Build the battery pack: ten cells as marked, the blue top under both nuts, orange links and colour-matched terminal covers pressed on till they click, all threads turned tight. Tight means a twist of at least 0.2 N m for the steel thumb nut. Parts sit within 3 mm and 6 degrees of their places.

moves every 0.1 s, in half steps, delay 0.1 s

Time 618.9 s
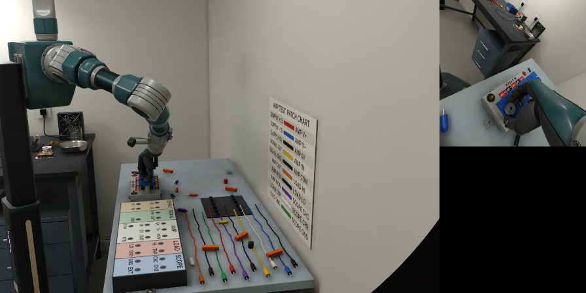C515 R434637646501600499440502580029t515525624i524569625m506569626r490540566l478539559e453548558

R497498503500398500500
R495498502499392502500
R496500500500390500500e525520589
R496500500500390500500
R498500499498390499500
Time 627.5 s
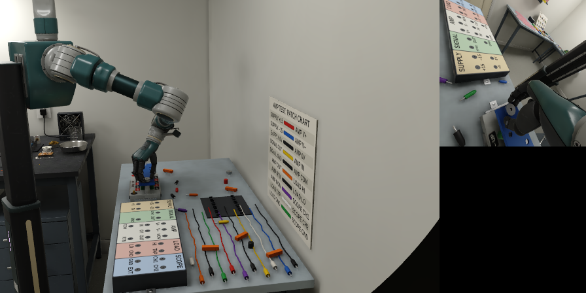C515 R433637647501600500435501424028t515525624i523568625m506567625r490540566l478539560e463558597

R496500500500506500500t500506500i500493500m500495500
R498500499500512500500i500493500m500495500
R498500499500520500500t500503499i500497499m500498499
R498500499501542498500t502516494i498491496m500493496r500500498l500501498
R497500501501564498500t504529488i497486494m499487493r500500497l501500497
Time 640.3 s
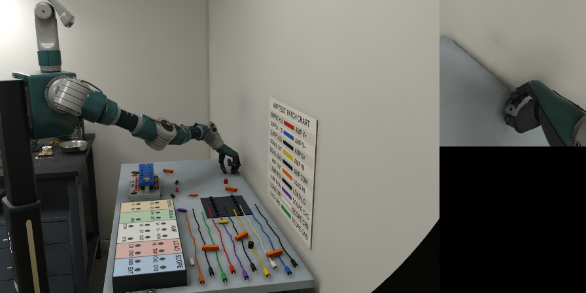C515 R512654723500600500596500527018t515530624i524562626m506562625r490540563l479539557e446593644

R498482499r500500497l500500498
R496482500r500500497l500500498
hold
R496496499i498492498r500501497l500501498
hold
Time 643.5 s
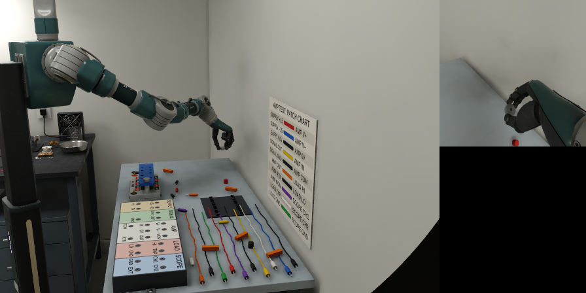C515 R504626720501600499592500539018t515529624i524562626m506562625r490543556l478542551e448573633

R403504474499462502500e506526431
R403504474499462502500e505518439
R404504477499462502500e502514445
R402504476500462500500
R402504476500464500500
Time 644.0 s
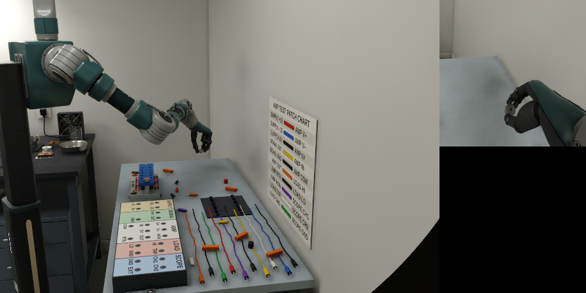C515 R479627714501600500575500567018t515529624i524562626m506562625r490543556l478542551e448581615

R402504476499464502500
R404506475499462502500
R404504475500462500500
R404504475500464500500e501500470
R404504475500464500500
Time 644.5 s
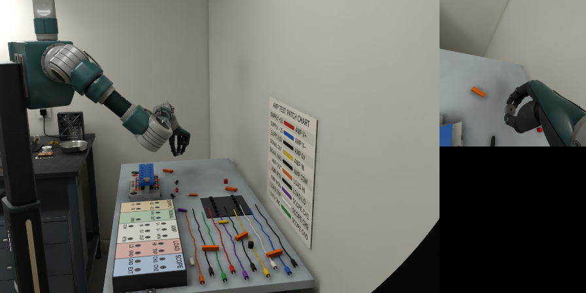C515 R454629708501600500548500588018t515529624i524562626m506562625r490543556l478542551e447584603

R404506477499464502500
R404508477499464502500
R414508479500468500500
R430508481500472500500
R451512487500480500500
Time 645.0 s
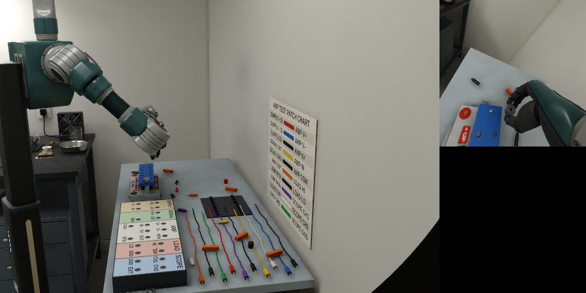C515 R430631703501600500518500598018t515529624i524562626m506562625r490543556l478542551e445585598

R471514493499490502500t501512497i498491497m500496499
R484510498499496502500
R494502500
hold
hold
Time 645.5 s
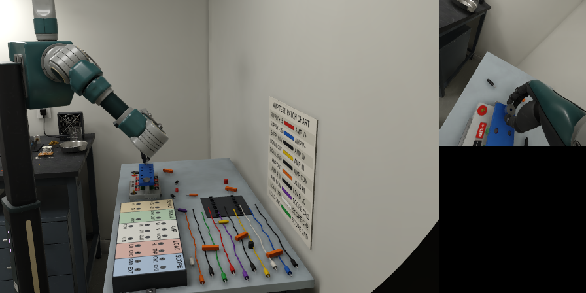C515 R423634701501600500508500600018t515529624i524562626m506562625r490543556l478542551e445586597

hold
hold
R499500502
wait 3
R497500501501500498500
R497504503503500499500
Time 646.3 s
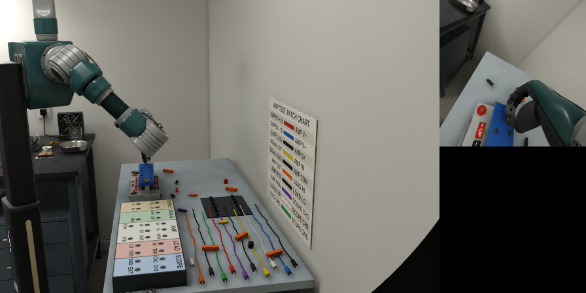C515 R424634701501600500509500600018t515529624i524562626m506562625r490543556l478542551e445586597

R496508505503500499500
R497508503
R497506501
R498504499
R498504499
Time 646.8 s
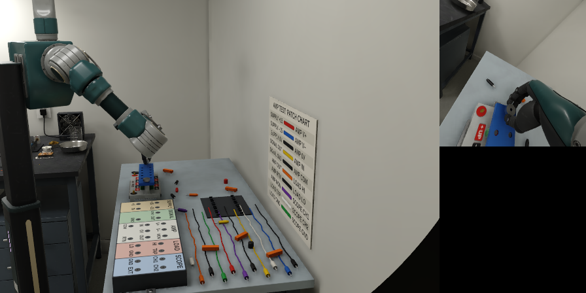C515 R424635702501600501508499600018t515529624i524562626m506562625r490543556l478542551e444587597

R498504499
R497504501
R497504501
hold
hold
R497500501
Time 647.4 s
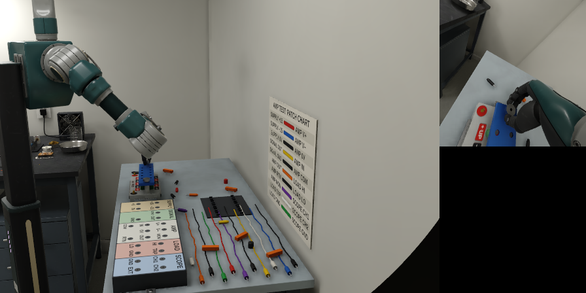C515 R424636702501600501508499600018t515529624i524562626m506562625r490543556l478542551e444587597

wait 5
R498498499500512500500t502515496i499490497m500495498
R498498499497530501500t503522493i498487495m500492496
R498498499497554501500t503519494i498488496m500493497
R498498499498576499500t503516496i498490497m499495498
R496498499498590499500
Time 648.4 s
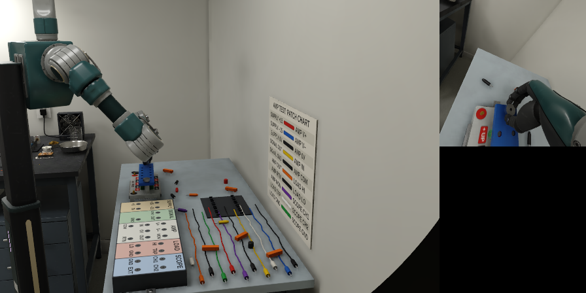C515 R424636702500600500529500596017t514529624i524562625m507561625r490543556l478542551e439591598

R496498499500596500500e421552546
R498500499501596498500t503518495i497488496m500493498
R497500501499594497500t503520494i497487496m500492497
R496498500498582499500t504522493i497486495
R496498499498564499500t503520493i498487495m500493497e450512551
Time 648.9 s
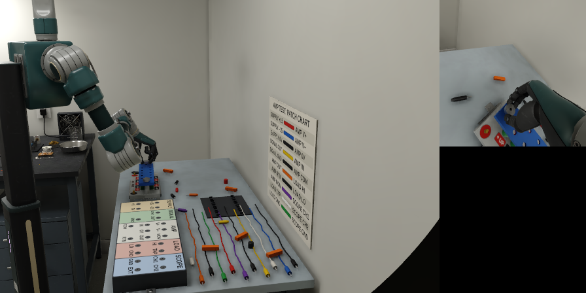C515 R423636701500600500591500542017t515530625i524562626m506561625r490543556l478542551e418604610

R496500499498536499500t504522493i498486495m500492497
hold
Rt503518494i498487496m500493497
Rt502515495i498489496m500495497
Rt501512496i498491497m500496498
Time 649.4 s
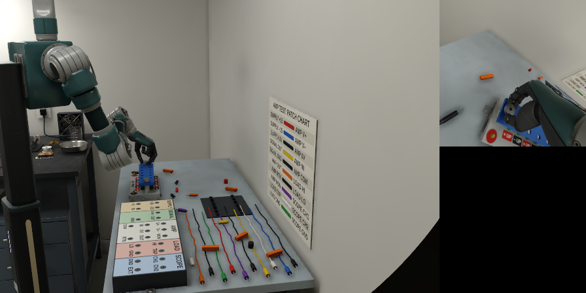C515 R423636701500600500599500513017t515530625i524562626m506561625r490543556l478542551e411606617

R496500500500498500500t500504499i499497499m500498500
R496498500500494500500t500500501i500501500m500500501
R496498500500486500500t500499500i500501500m500501500
R497500501500472500500t500499500i500501500m500502500
R497500501500444500500t500498500i500502500m500502500
R497500501500416500500t500495500i500505500m500506500r500499501l500499501e576474440
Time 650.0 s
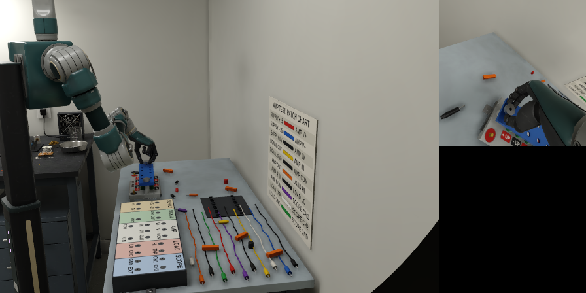C515 R423636701500600499597500524021t515528625i524565626m506563626r490543556l478542551e413606615

R498500499500400500500m500506499r500499502
R500498500502396501500t500498499i500503499m500505499r500498506l501498505
R497498501502394501500m500501500r500499504l501499504e593436449
R496498500502394501500r500497504
R497498501499394502500r500499505l500499504
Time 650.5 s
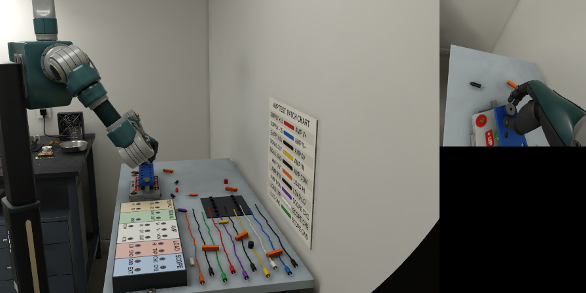C515 R423636701501600499545500589031t515524624i524570625m506570625r490541561l478540555e434595600

R498498499499394502500i500499500
R500498500501400503500r500501503
R499500502501406503500l501500501
R499498502501410503500
R499498504502412501500
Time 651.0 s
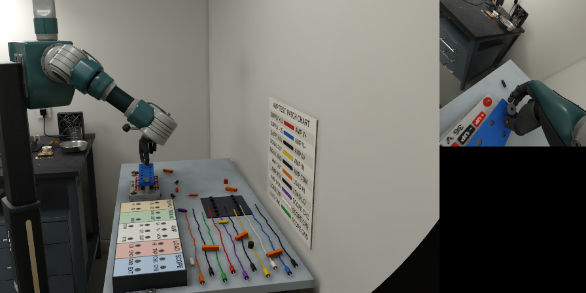C515 R423636701502600499457501590030t515524624i524569625m506569625r490540566l478539559e453576602

R499498504502408501500
R497498503499400502500
R496498500499394502500
R496498500500392500500e482482600
R496498500500392500500
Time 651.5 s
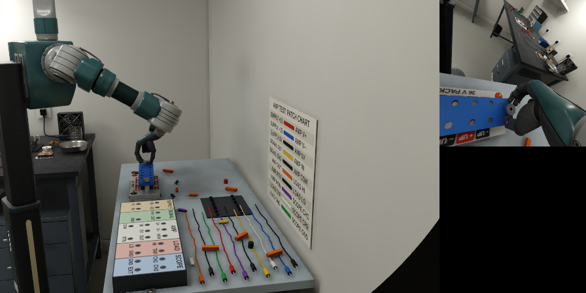C515 R424636702501600500403500525030t515524624i524569625m506569625r490540566l479539559e454571620

R497498501500394500500
R496500499499394497500e468470597
R496500499499392497500
R498498499499392497500e463470578
R498500499501394498500
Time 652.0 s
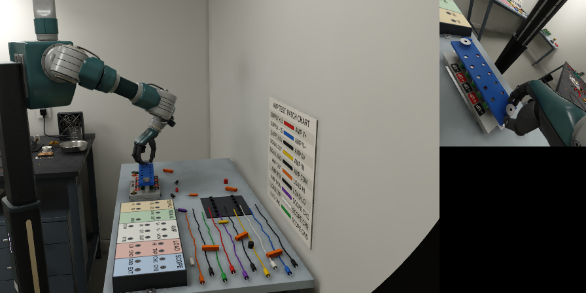C515 R423636702500600501424501435030t515524624i524569625m506569625r490540566l479539559e447564644

R497500501501404498500
R496500499498420499500e479480537
R498498499498448499500
R498498499501478498500
R498500499
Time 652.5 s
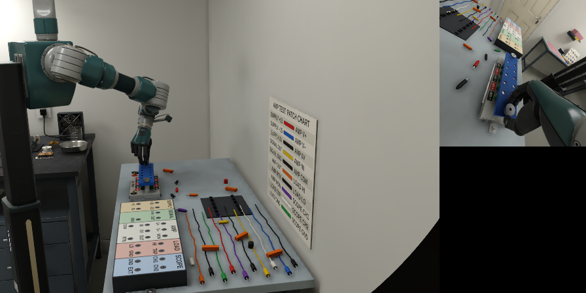C515 R423636702500600500490500400030t515524624i524569625m506569625r490540566l479539559e442559655

R498500499500500500500
hold
Rt500499500m500499500
Rt500504500i500496500m500495500
R496500499499504497500m500495500
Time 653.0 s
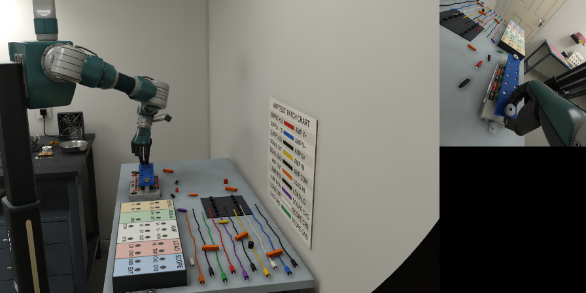C515 R423636702500600501493501400030t515524624i524569625m506569625r490540566l479539559e442559655

R498500499499512497500i500496500m500495500
R498500499500522500500t500503500i500496500m500495500
R498500499500546500500t500498500i500496500m500495500
R498500499500574500500i500496500m500500499
R500500500500596500500t500505499i499499499m500496498e523522458
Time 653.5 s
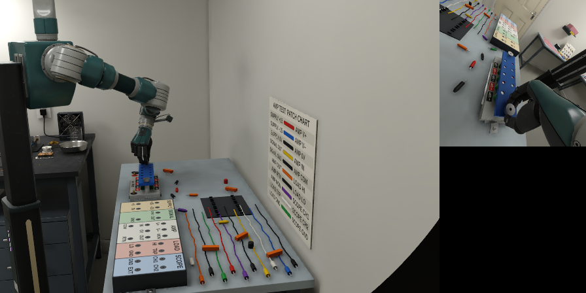C515 R423636702501600500475500403021t515527624i524563625m506563626r490540566l479539559e442560654

R499500502500604500500t501514497i498495498m499493497r500500498l500501498
R497500501501606498500t502521494i498492497m499489496r500500497l500500497e538518431
R498498499501608498500i498490497l501500497
R498498499500608500500t502516495i499491497m500491496r500500497l501501498
R498498499500608500500t502518494i499490497m500490496r500500497l501501498e534516404
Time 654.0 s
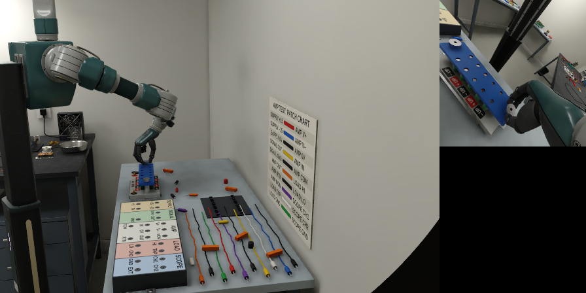C515 R423636702501600499408501462017t515530624i524563625m506561625r490540563l479539556e450566638

R500500500500608500500l500500498
R500500500501608498500r500500497l500500498
R498498499501604498500l500500498
R498498499503596499500
R498500499503592499500r500501498l500501498
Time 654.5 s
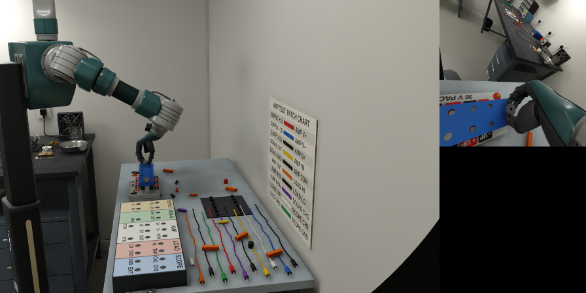C515 R424636702501600498416501555017t515530624i524563625m506562625r491540559l479540553e456569614

R497498497501588498500e492520445
R496498499501588498500
R496498499500588500500r499501499l500501499
R496498500499592497500
R496500500499600497500
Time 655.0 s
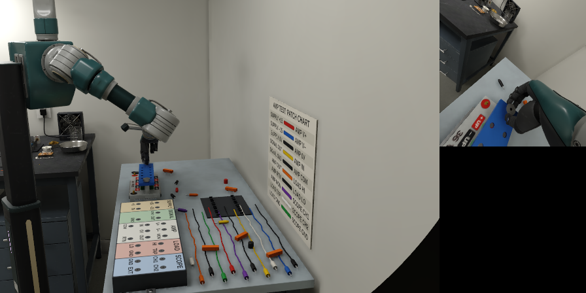C515 R424636701500600500481500598017t515530624i524563625m506562625r490541557l479541551e453577600

R497498501499606497500r500501499
R497498501499608497500
R497498501499610497500
R496498500499610497500e411558562
R496498500499604497500
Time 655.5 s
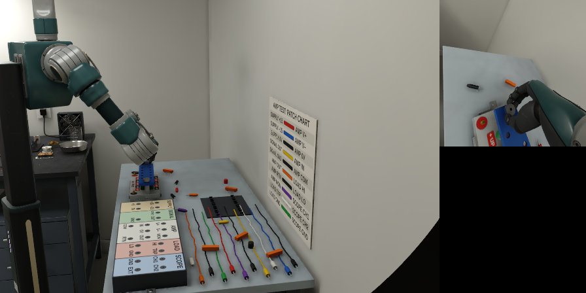C515 R424636701499600500568500573017t515530624i524562625m506561625r490542556l478542551e433596604

R496498500498588499500
R496498499498568499500
R496498499498536499500
Rt503515496i498493498m500492496r500501500
R496498499498502499500t503512497i498494498m500493497
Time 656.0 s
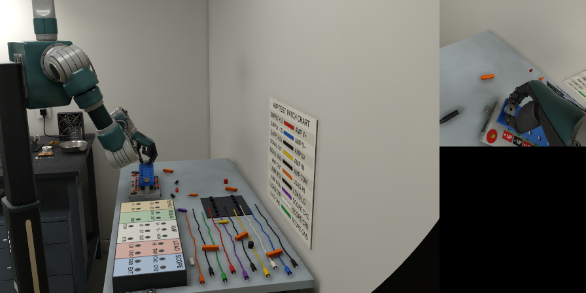C515 R423636701500600501599500514017t515530624i524562625m506561625r490543556l478542551e416604617

hold
R496498500t501513496m499494497
Rt500509498i499496499m500496498e507496503
R496498499500496500500t500502500i500499500m500499500
R498498499500492500500t500499500i500501500m501500500
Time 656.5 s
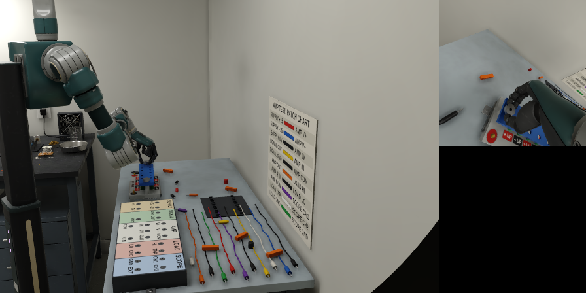C515 R423636701500600500599500513018t516529624i524563625m506561625r490543556l478542551e417604618

R498498499500484500500t500498500i500501500m500501500
R498500499500468500500t500498500i500502500m500502500
R497500501500436500500t500498500i500502500m500503500
R497500501500412500500t500497500i500503500m500504500e577466440
R500498500500398500500t500498500m500504500
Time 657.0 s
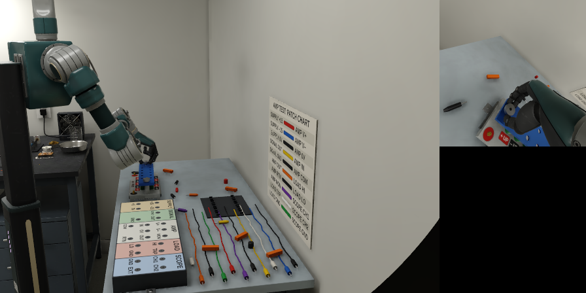C515 R423636701500600500592500539024t516526624i524566626m507564626r490543556l478542551e423602612

R500500500500394500500i500502500m500504500r500499502l500499501
R497500501502392501500r500498503l500498503e586430452
R496498500501392503500t499500500i500501500r500498507l500498506
R498498499501396503500r500500504l501499505
R497498501501400503500r500499503
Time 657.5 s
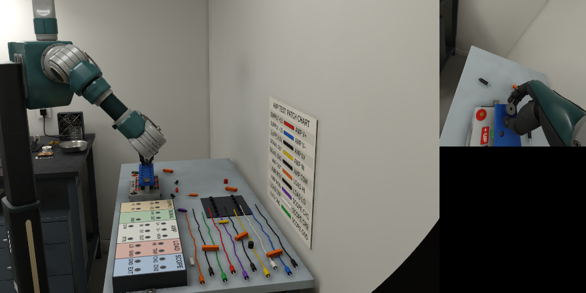C515 R424636701501600499523501597029t516524624i524568625m507569626r490541560l478540554e445586599

R497498501501406503500r500500502l500500502
R499498502502412501500l500500502
R499498502500416500500r500500502
R499498502499416502500r500500502l500500502e515466555
R499498502499408502500
